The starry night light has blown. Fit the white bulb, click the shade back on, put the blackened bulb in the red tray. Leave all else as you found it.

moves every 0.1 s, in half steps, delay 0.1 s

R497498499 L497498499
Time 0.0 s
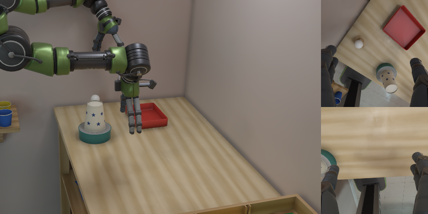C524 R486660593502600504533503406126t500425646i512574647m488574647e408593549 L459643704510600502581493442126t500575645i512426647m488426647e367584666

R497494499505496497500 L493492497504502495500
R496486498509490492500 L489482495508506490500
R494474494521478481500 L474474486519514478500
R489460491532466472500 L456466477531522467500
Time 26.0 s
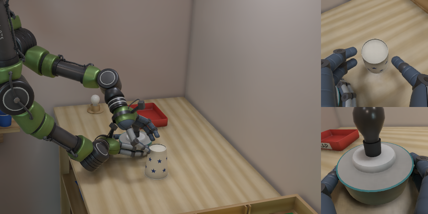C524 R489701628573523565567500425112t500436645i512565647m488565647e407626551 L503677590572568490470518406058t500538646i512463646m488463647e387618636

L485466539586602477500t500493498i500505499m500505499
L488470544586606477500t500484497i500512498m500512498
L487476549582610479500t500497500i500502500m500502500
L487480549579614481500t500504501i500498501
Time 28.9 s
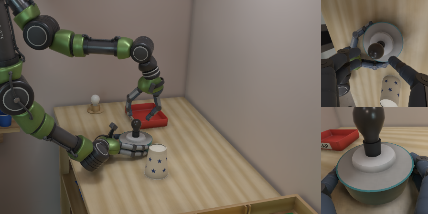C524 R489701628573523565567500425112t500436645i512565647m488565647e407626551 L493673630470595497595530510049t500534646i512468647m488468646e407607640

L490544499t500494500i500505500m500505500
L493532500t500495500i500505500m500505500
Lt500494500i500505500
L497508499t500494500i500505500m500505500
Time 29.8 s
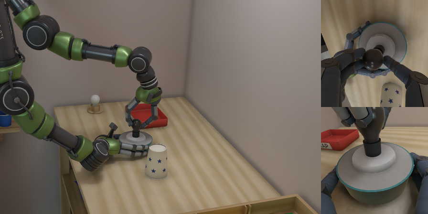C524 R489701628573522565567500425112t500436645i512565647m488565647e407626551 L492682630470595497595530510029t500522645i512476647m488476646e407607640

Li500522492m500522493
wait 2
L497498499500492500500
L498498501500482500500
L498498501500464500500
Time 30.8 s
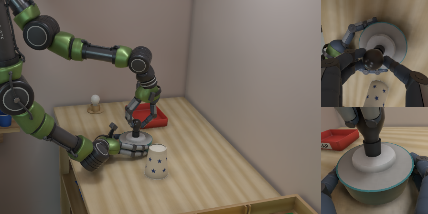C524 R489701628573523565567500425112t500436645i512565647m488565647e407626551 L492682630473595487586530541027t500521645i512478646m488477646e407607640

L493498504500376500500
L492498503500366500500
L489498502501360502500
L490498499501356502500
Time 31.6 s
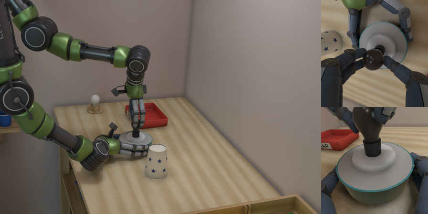C524 R488701628573523565567500425112t500436645i512565647m488565647e407626551 L490682631516595474452530582027t500522645i512478646m488478646e405608640

L493498493501356502500
L494498492498358501500
L496496491498358501500
L498496489498356501500
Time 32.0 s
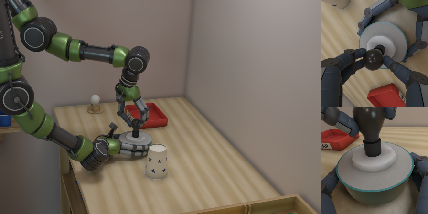C524 R488701628573522565567500425112t500436645i512565647m488565647e407626551 L490682630529595491409530529027t500522645i512478646m488478646e405608640

L501496490498356501500
L501498490498356501500
L503498491497356499500
L504498492497356499500
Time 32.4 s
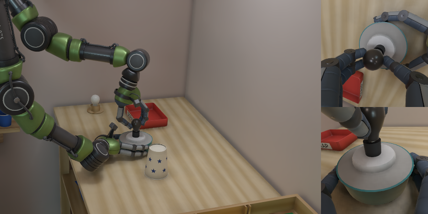C524 R488701628573522565567500425112t500436645i512565647m488565647e407626551 L490682630524595519423530444027t500522645i512478646m488478646e406608639

L506496494497356499500
L507496496499356498500
L507498496499356498500
L508498497499356498500
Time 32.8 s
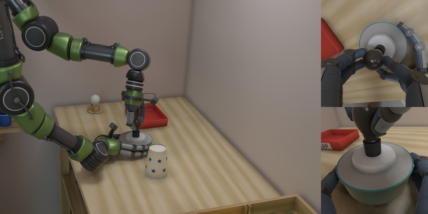C524 R489701628573522565567500425112t500436645i512565647m488565647e407626551 L491681629503595531490531405027t500522645i512478646m488478646e407607639

L507496500499360498500
L506496501499374498500
L504498502499394498500t500481493i500516495m500516495
L501498502499428498500t500493498i500506499m500506499
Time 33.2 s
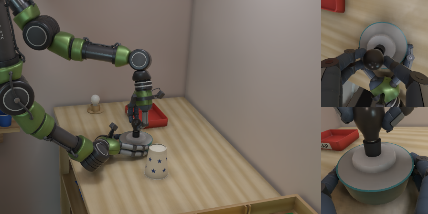C524 R489701628573522565567500426112t500436645i512565647m488565647e407626551 L491681629481595524557530424027t500522645i512478646m488477646e407607639

L500498500501458497500t500501500i500499500m500499500
L498498501t500502500i500498500m500498500
Lt500503500i500497500m500497500
Lt500504500i500496500m500497500
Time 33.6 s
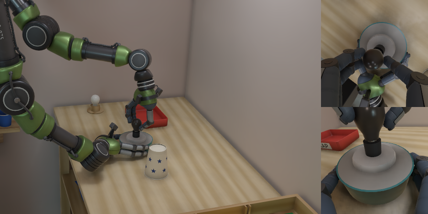C524 R489701628573522565567500426112t500436645i512565647m488565647e407626551 L492681629478595520571530436032t500524645i512475647m488475647e407607639

L497498499500500500500t500508500i500493500m500493500
Lm500495500
Li500496500
hold
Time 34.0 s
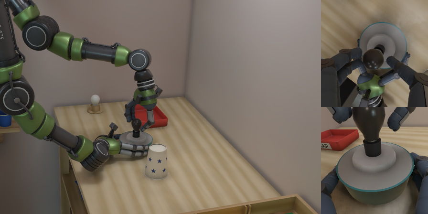C524 R489701628573522565567500425112t500436645i512565647m488565647e407626551 L492681629478595520571530436045t500531645i512469647m488469647e407607639

hold
L497498502
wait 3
L497500499500510500500
L497500499500524500500
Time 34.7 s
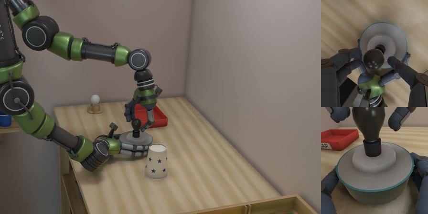C524 R489701628573522565567500425112t500436645i512565647m488565647e407626551 L491681629478595520571530436047t500532645i512469647m488469647e407607639

L496498498500554500500
L494498499500582500500
L494498499500610500500
L496500501500628500500
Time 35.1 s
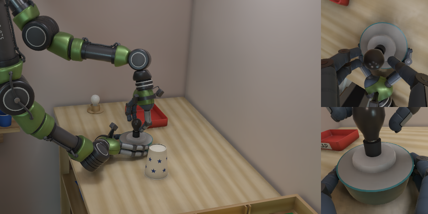C524 R489701628573522565567500425112t500436645i512565647m488565647e407626551 L491681629486595527546530416047t500532645i512469647m488469647e406608639

L496498501498638501500
L496498501498642501500
L496498501498644501500
L496500501498644501500
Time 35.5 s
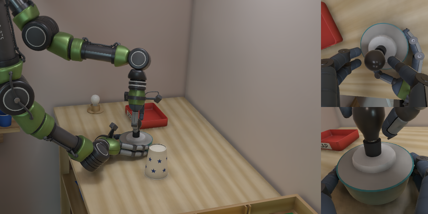C524 R489701628573522565567500425112t500436645i512565647m488565647e407626551 L491681630509595529472531409047t500532645i512469647m488469647e407607640

L496500501498642501500
L497498502498642501500
L497498502500642500500
L498498504500642500500
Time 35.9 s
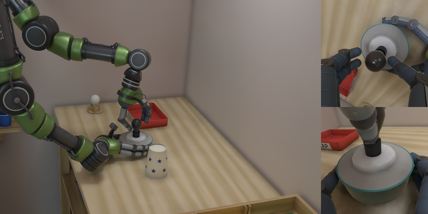C524 R489701628573522565567500425112t500436645i512565647m488565647e407626551 L491681630526595515418530451047t500532645i512469647m488469647e407607640

L497498502501642502500
L498498504501642502500
L498498504501644502500
L499498503500644500500
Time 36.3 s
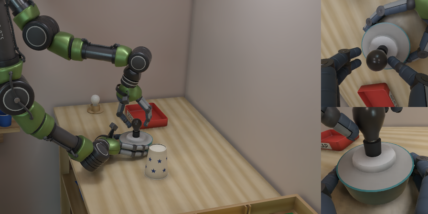C524 R489701628573522565567500425112t500436645i512565647m488565647e407626551 L492681630529595491409530527047t500532645i512469647m488469647e407607640

L499498503500644500500
L499498503500642500500
L499498503502642499500
L501498502502642499500
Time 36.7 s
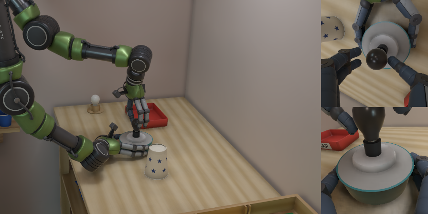C524 R489701628573522565567500425112t500436645i512565647m488565647e407626551 L492681630510595471468531589047t500532645i512469647m488469647e407607640

L500498500502644499500
L500498500502644499500t500497501i500505500m500505500
L500500500502642499500t500496501
L500500500502638499500t500496500i500505500m500505500
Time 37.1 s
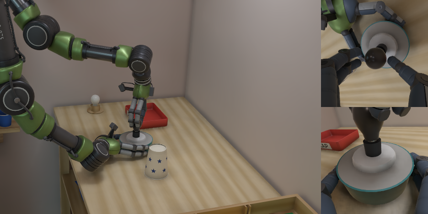C524 R489701628573522565567500425112t500436645i512565647m488565647e407626551 L492681630488595472536531588046t500532645i512469647m488469647e407607640

L500500500502620499500t500495500i500505500m500505500
L500498500501596497500t500494500i500505500m500505500
L500498500499562498500i500505500m500505500
L498498501499534498500t500495500i500505500m500505500
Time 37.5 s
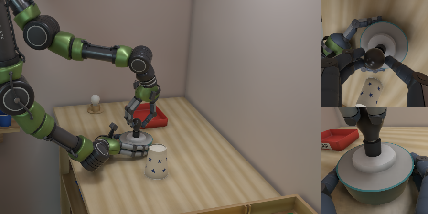C524 R489701628573522565567500425112t500436645i512565647m488565647e407626551 L492681630472595488588530538032t500526646i512476647m488476647e407607640

Lt500498499i500502499m500501499
Lt500489496i500510497m500508497
Lt500479491i500517494m500516494
Lt500472487i500523491m500521492
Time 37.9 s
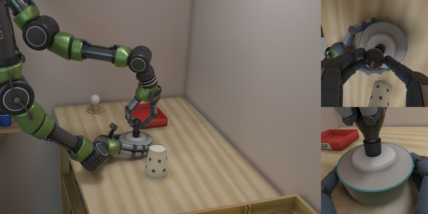C524 R489701628573522565567500425112t500436645i512565647m488565647e407626551 L492681630472595491591530529029t500523645i512477647m488478646e407607640

Lt500474488
hold
L497496502500492500500t500475489
L496496505500476500500
L496496505500448500500
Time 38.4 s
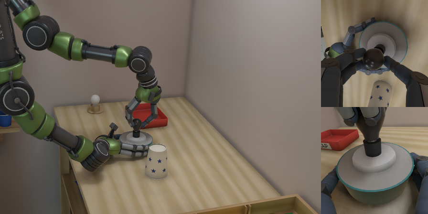C524 R489701628573522565567500425112t500436645i512565647m488565647e407626551 L492681630472595490590530531027t500522644i512477646m488479646e407607640

L493496507501414502500
L491496508501386502500
L490496507501368502500
L487496506502360499500
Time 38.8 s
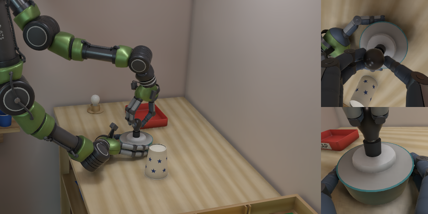C524 R489701628573522565567500426112t500436645i512565647m488565647e407626551 L492681630477595480571530563027t500523644i512478646m488479646e407607640

L486496504503356501500
L485496503501354502500
L486496500501354502500
L486496497501356502500
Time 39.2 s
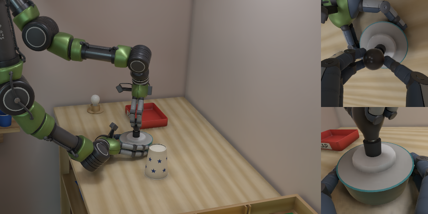C524 R489701628573522565567500426112t500436645i512565647m488565647e407626551 L491681631503595470493531595027t500523644i512478646m488479646e406608640

L488496496501356502500
L487496494499356503500
L487496492498354501500
L489496491498356501500
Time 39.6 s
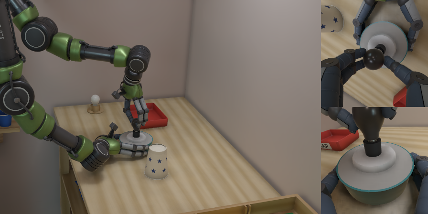C524 R489701628573522565567500426112t500436645i512566647m488565647e407626551 L491681631523595479431531566027t500523644i512478646m488479646e405608640

L492496488499356503500
L494496487499356503500
L497496488498356501500
L498496487498354501500
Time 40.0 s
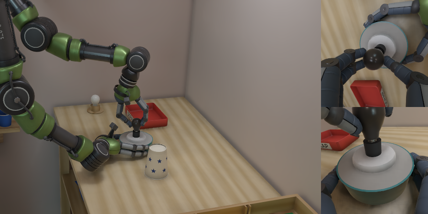C524 R489701628573522565567500425112t500436645i512566647m488565647e407626551 L490681630530595503405531493027t500522644i512478646m488479646e405608640

L501496487497354499500
L502494489497354499500
L505494489497356499500
L507494493497356499500
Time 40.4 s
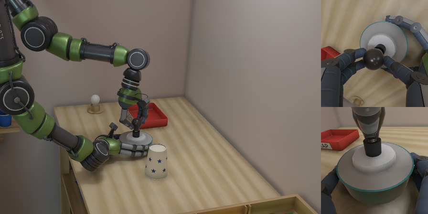C524 R489701628573522565567500426112t500436645i512566647m488565647e407626551 L490681630518595525441531425027t500522644i512478646m488479646e406608639

L508496494499356498500
L509496496499354498500
L509494499499354498500
L508494502499362498500
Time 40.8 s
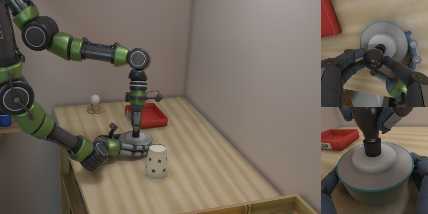C524 R489701628573522565567500426112t500436645i512565647m488565647e407626551 L491681629494595530516531406027t500522644i512478646m488479646e407607639

L508496502501378497500
L507496503501406497500t500487496i500512497m500510497
L504496502501440497500t500501500i500501500m500501500
L504496502501468497500t500502500i500499500m500499500
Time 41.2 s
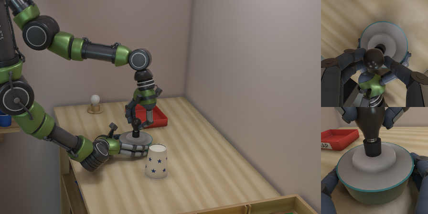C524 R488701628573522565567500426112t500436645i512566647m488565647e407626551 L491681629475595518577531444028t500523644i512477647m488478646e407607639

Lt500503500i500498500m500498500
Lt500503500i500497500m500497500
Lt500507500i500493499m500493499
L497498499m500492499
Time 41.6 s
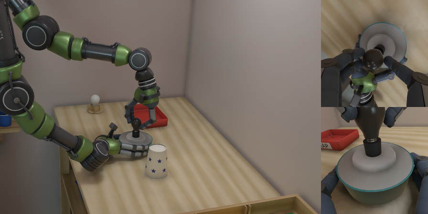C524 R489701628573522565567500426112t500436645i512566647m488565647e407626551 L492681629474595515582530451034t500526645i512474647m488475647e407607639

Lt500505501m500494500
Li500498500m500497500
L497498499500508500500m500500501
L497498499500522500500
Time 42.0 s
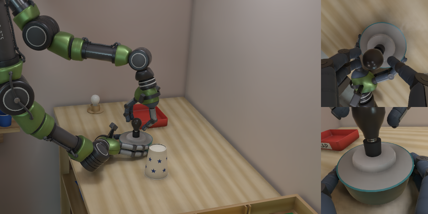C524 R489701628573522565567500425112t500436645i512566647m488565647e407626551 L492680629474595516582530451047t500532645i512469646m488468646e407607639

L497498499500554500500
L496498501500584500500
L494500499500612500500
L494500499498628501500
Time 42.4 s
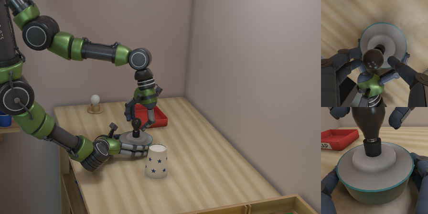C524 R489701628573522565567500425112t500436645i512566647m488565647e407626551 L492680629479595522567530432047t500532646i512468646m488468647e407607639

L494500499498638501500
L496498501498642501500
L496498501498642501500
L496498501498642501500
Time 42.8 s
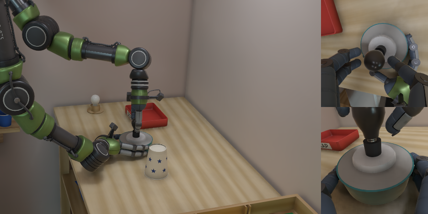C524 R489701628573522565567500425112t500436645i512566647m488565647e407626551 L491680630503595530491531405047t500532646i512468646m488469647e407607640

L496498501498642501500
L495498503498644501500
L495498503498644501500
L495500503500642500500
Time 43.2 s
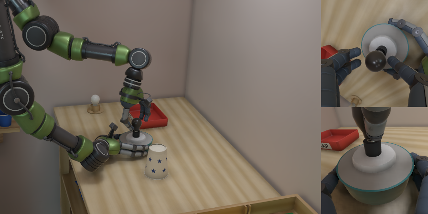C524 R489701628573522565567500425112t500436645i512566647m488565647e407626551 L492680630522595521430530436047t500532646i512468646m488469647e407607640

L497500502500642500500
L497498502500642500500
L498498504501642502500
L498498504501642502500
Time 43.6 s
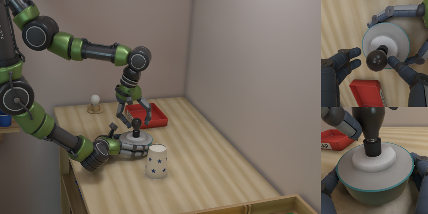C524 R489701628573522565567500425112t500436645i512566647m488565647e407626551 L492680630531595497405531508047t500532646i512468646m488469647e407607640

L499498503501644502500
L499498503501644502500
L499498503500644500500
L499498503500642500500
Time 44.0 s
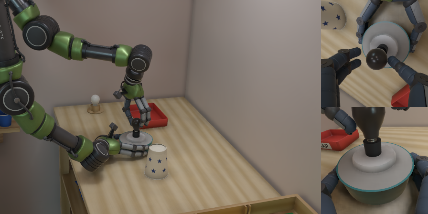C524 R489701628573522565567500425112t500436645i512566647m488565647e407626551 L492680630518595476442530576047t500532646i512468646m488469647e407607640

L501498502502642499500
L500498500502642499500t500495500i500504501m500505500
L500500500502642499500m500506500
L500500500502638499500t500495500i500505500
